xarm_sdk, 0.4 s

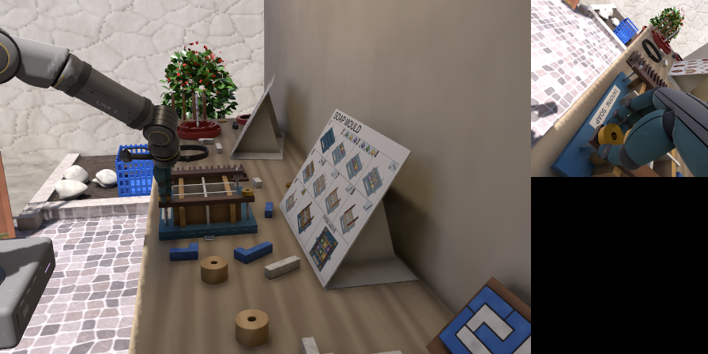R 421 228 99, 0 0 -100, 5 100 0, 20, tips 13 21 104, 21 54 106, 4 54 105. Base. Camera 466 -836 490, 17 93 -32, 98 -18 0
arm.set_servo_cartesian([420.5, 227.7, 98.6, 179.9, 0.0, 177.0])
arm.set_gripper_position(216)
arm.move_thumb(13.3, 20.9, 104.1)
arm.move_index(21.1, 53.8, 105.9)
arm.move_middle(4.4, 54.2, 105.3)
base.move(0.0, 0.0, 0.0)

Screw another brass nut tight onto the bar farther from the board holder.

arm.set_servo_cartesian([420.7, 226.3, 99.3, 180.0, -0.1, 151.5])
arm.set_gripper_position(58)
arm.move_thumb(16.4, 48.1, 93.8)
arm.move_index(17.1, 35.2, 98.8)
arm.move_middle(4.0, 38.7, 98.3)
base.move(0.1, 0.0, 0.0)
